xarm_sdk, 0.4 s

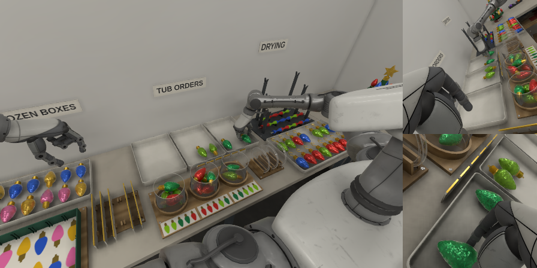R 640 -274 24, 0 -34 -94, 0 94 -34, 21, tips 14 23 134, 17 74 135, 7 47 75, -10 44 66. L 521 480 314, 6 -16 -99, -36 92 -17, 28, tips 14 -21 134, 17 -81 136, 7 -47 80, -11 -44 71. Base. Camera 31 328 685, 69 -37 -62, -46 -89 2
right.set_servo_cartesian([640.4, -274.2, 23.8, -160.1, -0.1, 179.9])
right.set_gripper_position(172)
right.move_thumb(14.2, 23.5, 133.6)
right.move_index(16.7, 74.2, 135.3)
right.move_middle(6.7, 47.1, 74.9)
right.move_ring(-10.4, 43.6, 66.1)
left.set_servo_cartesian([521.3, 480.1, 313.5, -170.1, 0.0, -158.4])
left.set_gripper_position(226)
left.move_thumb(13.6, -20.6, 134.2)
left.move_index(16.6, -81.4, 135.7)
left.move_middle(6.9, -47.3, 79.8)
left.move_ring(-10.7, -43.7, 70.9)
base.move(0.0, 0.0, 0.0)

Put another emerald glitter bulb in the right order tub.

right.set_servo_cartesian([641.0, -274.4, 37.1, -160.1, -0.2, 179.9])
right.set_gripper_position(52)
right.move_thumb(14.9, 34.9, 132.0)
right.move_index(18.5, 63.0, 132.2)
right.move_middle(6.7, 47.1, 70.1)
right.move_ring(-10.4, 44.6, 62.3)
left.move_thumb(13.1, -21.1, 134.2)
left.move_middle(6.9, -47.3, 79.2)
left.move_ring(-10.6, -43.7, 70.8)
base.move(-0.2, 0.1, 0.0)
